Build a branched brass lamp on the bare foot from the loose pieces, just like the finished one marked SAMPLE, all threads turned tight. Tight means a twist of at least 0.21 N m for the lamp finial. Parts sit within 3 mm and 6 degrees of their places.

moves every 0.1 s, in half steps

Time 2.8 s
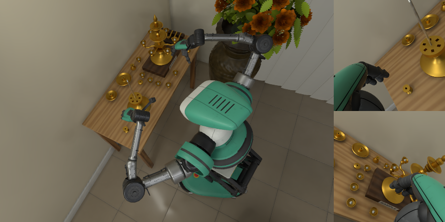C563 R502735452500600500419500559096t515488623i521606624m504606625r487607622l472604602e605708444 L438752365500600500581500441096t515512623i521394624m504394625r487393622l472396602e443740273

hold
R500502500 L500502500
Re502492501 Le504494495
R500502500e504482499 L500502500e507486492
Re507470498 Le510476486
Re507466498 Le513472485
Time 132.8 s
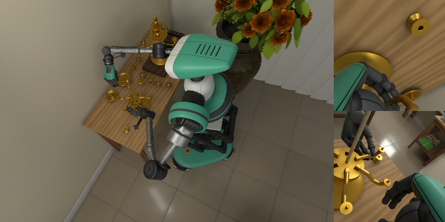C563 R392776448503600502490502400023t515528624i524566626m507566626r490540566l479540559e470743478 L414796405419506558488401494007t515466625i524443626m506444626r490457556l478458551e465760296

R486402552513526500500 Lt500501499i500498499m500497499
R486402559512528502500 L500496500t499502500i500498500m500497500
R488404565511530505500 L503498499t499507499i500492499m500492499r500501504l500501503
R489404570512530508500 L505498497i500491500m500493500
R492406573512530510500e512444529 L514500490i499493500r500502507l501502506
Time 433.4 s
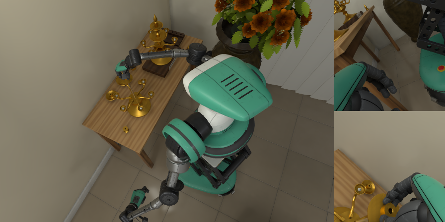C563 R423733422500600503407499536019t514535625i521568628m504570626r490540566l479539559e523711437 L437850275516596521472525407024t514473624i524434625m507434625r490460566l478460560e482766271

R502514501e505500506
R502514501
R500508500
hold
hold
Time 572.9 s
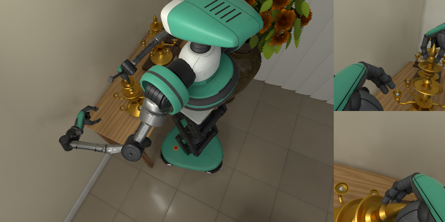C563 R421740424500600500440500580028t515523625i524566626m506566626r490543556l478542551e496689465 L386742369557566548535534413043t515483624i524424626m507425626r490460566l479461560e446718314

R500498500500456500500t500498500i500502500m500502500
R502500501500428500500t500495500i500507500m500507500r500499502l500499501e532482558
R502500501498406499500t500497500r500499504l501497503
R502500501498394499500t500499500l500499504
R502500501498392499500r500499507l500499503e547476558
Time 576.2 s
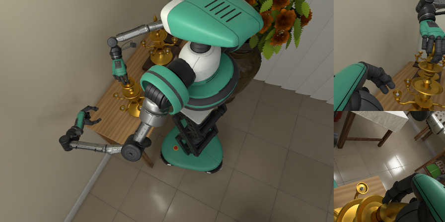C563 R422740424500600500513500401027t515524625i524566626m506566626r490540566l479539559e495682466 L386742369557566548535534413043t515483624i524424626m507425626r490460566l479461560e446718314

Rt500508498i500497499m500497498r500500499
Rt501514496i499494498m500494497r500500497l500501498
Rt501520495i499492498m499492497l501500497
Rm499492497r500500497
R500498500500512500500i499492498r500500497l501501497
R501498498500532500500r500500497l501500497
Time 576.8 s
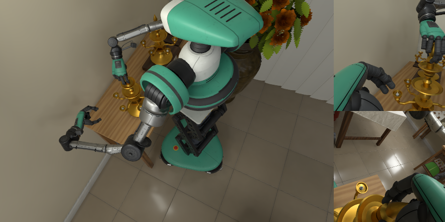C563 R422740424500600500510500401024t515526624i524565626m506565625r490540562l479539556e495682467 L386742370557566548535534413043t515483624i524424626m507425626r490460566l479461560e446718314

R498500499502558501500t502517495m500491496r500500497
R498500499502586501500r500500497l500500498e552494570
R498500499500598500500
R499498502499596502500m500492497r500501497l500501498
R497500501500590500500e527458540
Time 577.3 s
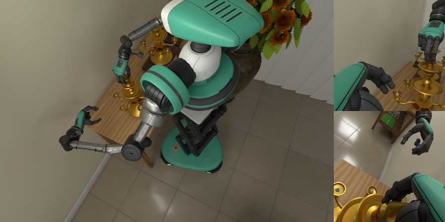C563 R422740424500600501439501421024t516526624i524565626m506565625r490541558l479540552e506680482 L386742369557566548535534413043t515483624i524424626m507425626r490460566l479461560e446717314

R497500501500588500500e519468527
R498500499500586500500i498491497r499501499l500501499e519508514
R500500500499590502500e515554498
R497498501500600500500
R497498503500608500500r500501499l500501499
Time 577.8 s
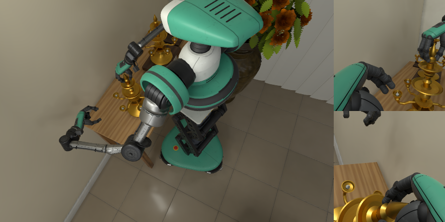C563 R422740424501600499401501488024t515526624i524565625m506565625r490542557l479541551e510683484 L386742370557566548535534413043t515483624i524424626m507425626r490460566l479461560e446718314

R497498501502612501500
R497498501502612501500
R499498502502612501500
R499498502503602499500e448510425
R499498502503582499500
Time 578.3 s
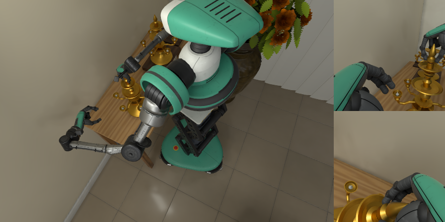C563 R421740424500600499430500571024t515526624i523565625m506565625r490542556l478542551e500690470 L386742369557566548535534413043t515483624i524424626m507425626r490460566l479461560e446718314

R499496502503556499500
R501496503501528498500
R501498503501510498500
hold
hold
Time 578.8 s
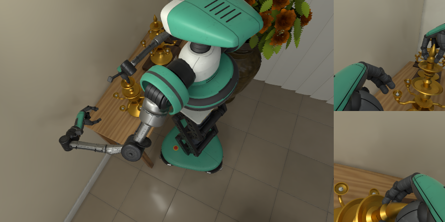C563 R421740424500600500444500583024t515526624i523564625m506565625r490542556l478542551e496691464 L386742369557566548535534413043t515483624i524424626m507425626r490460566l479461560e446718314

R500496500501498498500t501510498i499496499m500496499
R500498500501496498500t500501500i500499500m500499500
R500498500500494500500t500499500i500501500m500501500
R502498501500490500500t500499500i500502500m500502500
R502498501500474500500t500499500i500502500m500502500e509488524
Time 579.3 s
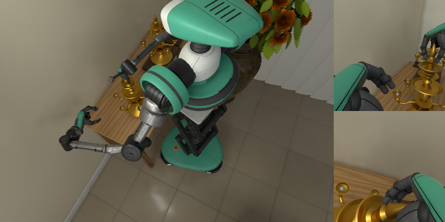C563 R421740424500600500440500580028t515523625i524566625m506566625r490542556l478542551e497690465 L386742370557566548535534413043t515483624i524424626m507425626r490460566l479461560e446718314

R500500500500454500500t500498500i500503500m500503500
R500500500500428500500t500495500i500506500m500506500r500498502l500499501
R500500500500406500500t500496500r500498506l501498505
R501500503498394499500t500499500r500500505l500498504e548476569
R502500501498392499500r500500504l501499506
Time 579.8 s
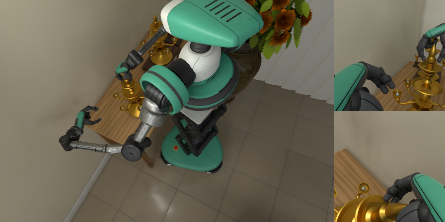C563 R421740424501600501402501520038t515520625i523572625m506573626r490541561l478540555e505686478 L386742370557566548535534413043t515483624i524424626m507425626r490460566l479461560e446718314

R502500501498394499500r500500502l500499504
R501500498498396499500r500500502l501499504e525472533
R500500500498402499500r500500502l500500502e511466520
R500498500497408501500r500500502
R500498500496412501500r500500502l500500501
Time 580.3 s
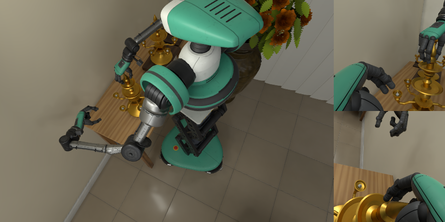C563 R422740424500600501421501439037t515520625i523573625m506573626r490541564l478539559e509679485 L386742369557566548535534413043t515483624i524424626m507425626r490460566l479461560e446718314

R500498500496410499500
R501498498498408499500r500500502
R501498498498402499500r500499501
R503500499498400499500
R503500499498412499500e444490430
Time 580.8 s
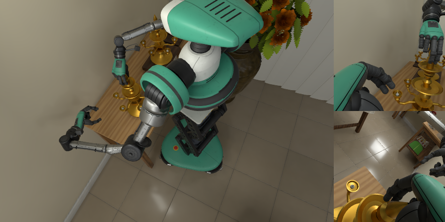C563 R422740424500600500482500402037t515520625i523573625m506573626r490540566l478539560e501685474 L386742370557567548535533413043t515483624i524424626m507425626r490460566l479461560e446718314

R501500498498434499500
R500498500500464500500
hold
hold
hold
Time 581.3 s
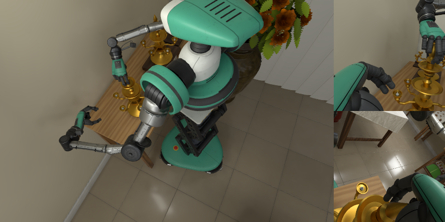C563 R422740424500600500512500401037t515520625i523573625m506573626r490540566l478539560e495683466 L386742369557566548535534413043t515483624i524424626m507425626r490460566l479461560e446717314

hold
Rt500506500i500495500m500494500
Rt500511500i500489500m500489500
Rt500505499i500498500m500498499
Rt501510498i500497499m500497498r500501498l501501498
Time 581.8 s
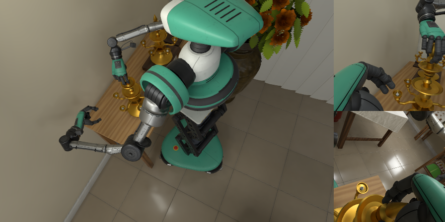C563 R422740424500600500512500401027t515525625i524567626m506568625r490540566l478539560e495683466 L386742369557566548535534413043t515483624i524424626m507425626r490460566l479461560e446717314

Rt501515495i499496498m500496497r500500497
Rt501516495m500494498l501500497
R501498498500510500500t501516496i499493499m500492498r500500497l501500497
R501498496500530500500i499493498r500500497
R501498498502558501500r500500497l500500498e539500558
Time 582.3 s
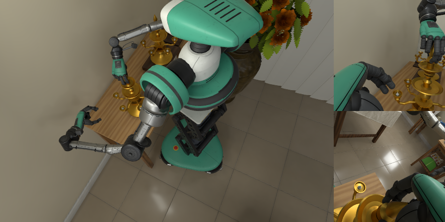C563 R422740424500600500499500400024t515526624i523565625m506566625r490540561l479540555e496683469 L386742369557566548535534413043t515483624i524424626m507425626r490460566l479461560e446717314

R498500499502586501500r500500497l500500498
R498500499500600500500t502517495i499495499m500494498l500500498
R498500499499598502500r500501497l500501498e547472558
R498500499499590502500
R498500499500586500500e523472528
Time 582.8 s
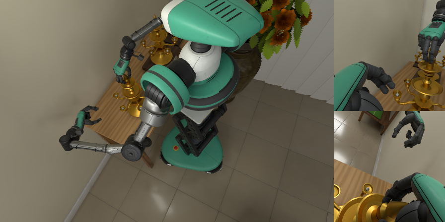C563 R422740424500600501428501431024t515527624i524566625m506566625r490541558l479540553e507678484 L386742369557566548535534413043t515483624i524424626m507425626r490460566l479461560e446718314

R498500499498586499500r499501498l500501498e517516512
R498500499500590500500e514556496
R497498501500600500500
R496498501502610501500t502516496r500502499
R496498501502612501500
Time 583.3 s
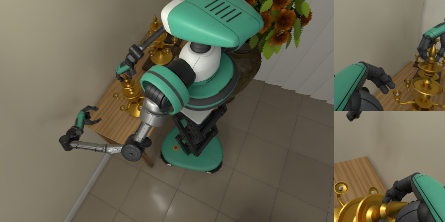C563 R422740424500600500400500507024t515527624i523566625m506566625r490542556l478541551e509686482 L386742370557566548535534413043t515483624i524424626m507425626r490460566l479461560e446718314

R496498501502612501500
R497498501501612498500
R497498501503604499500e448508425
R499498502503584499500
R499498502503556499500
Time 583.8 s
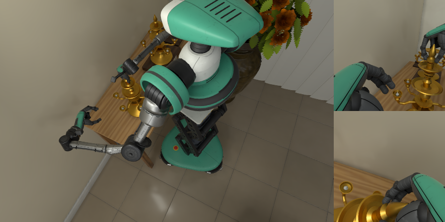C563 R422740424499600500434500575024t514526624i523565625m506566625r490543556l478541551e498691467 L386742369557566548535534413043t515483624i524424626m507425626r490460566l479461560e446718314

R499498502501528498500
hold
hold
hold
R499498502501498498500t503514497i500496499m500494498
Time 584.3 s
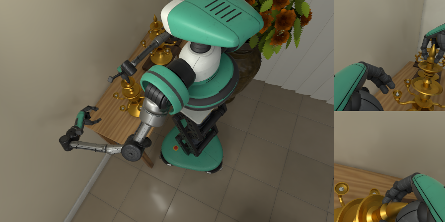C563 R422740424499600500443500582024t514527624i523565625m506567625r490543556l478541551e497691464 L386742369557566548535534413043t515483624i524424626m507425626r490460566l479461560e446718314

R499498502501496498500t501505499i500498499m500498499
R499498502501496498500t500499500i500501500m500501500
R499498502501492498500t500499500
R499498502501476498500t500499500i500502500m500502500
R501500503501456498500t500498500i500503500m500503500e517486539
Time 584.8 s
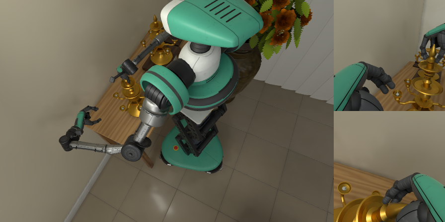C563 R421740424500600500436500577028t514524625i523566625m506568625r490543556l478541551e498691466 L386742369557566548535534413043t515483624i524424626m507425626r490460566l479461560e446718314

R501500503501428498500t500496499i500505500m500505500r500499501l500500501
R501502503499406497500i500505500r500498504l500499503
R502500501498394499500t501497499e550478570
R502500501498390499500t501499500r500499507l501498505
R503500499498392499500r500499505l500499504
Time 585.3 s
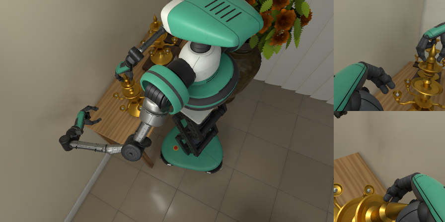C563 R421740424501600501401501510038t515520624i524572625m506573625r490541560l478540554e507686481 L386742370557566548535534413043t515483624i524424626m507425626r490460566l479461560e446718314

R503502499498396499500i500501500r500500504l500500502e523472532
R500500500498400499500r500500502l500500502
R499498502497406501500t500501500r500500502
R500498500496408499500
R501500498496408499500r500500502l501500502
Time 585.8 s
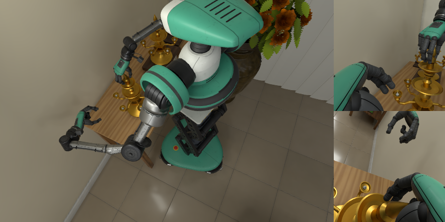C563 R422740424500600501432501427038t515520624i524573625m506573625r490540565l478539558e509682484 L386742369557566548535534413043t515483624i524424626m507425626r490460566l479461560e446718314

R501500498496404499500
R503500499498398499500
R503498499498400499500e440494431
R501498496498416499500
R501498498498440499500
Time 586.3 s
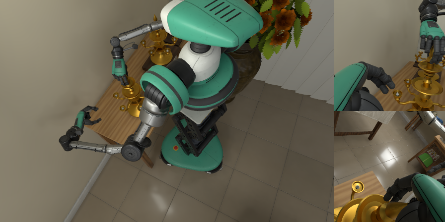C563 R422740424500600500499500400037t515520624i524573625m506573625r490541566l479539560e498684470 L386742369557566548535533413043t515483624i524424626m507425626r490460566l479461560e446718314

R503500499500468500500
hold
hold
hold
Rm500499500
Rt500506500i500495500m500494500
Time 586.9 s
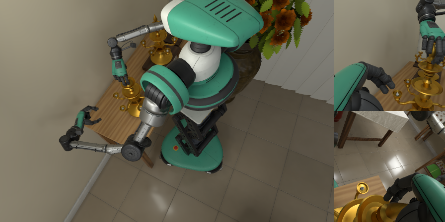C563 R422740424500600500513500401037t515520624i524573625m506573625r490541566l479539560e495683466 L386742370557566548535534413043t515483624i524424626m507425626r490460566l479461560e446718314

Rt500511500i500489500m500489500
Rm500493500
Rt500502500i500502500m500501500r500500499
Rt501507498i499503499m500500498r500500497l500500498
Rt501511497i499501499m500497498
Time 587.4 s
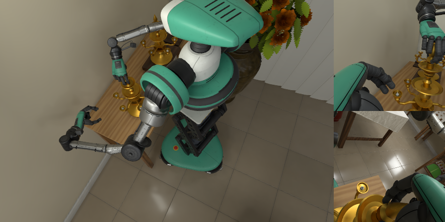C563 R422740424500600500513500401028t515525625i524568625m506568625r490541566l479539559e495683466 L386742370557566548535534413043t515483624i524424626m507425626r490460566l479461560e446718314

R501500498500514500500t501507498i500500499m500499499r500500497l501500497
R501498498500536500500t501507498i500499500m500498499r500500497e526500539
R501498498500566500500t501508498i500499500m499497499r500500497l501501498
R500500500500590500500t501510498i500498500r500500497l500500498
R501500498500600500500t502511497i500497499m500496498r500500497l500500498e554484569
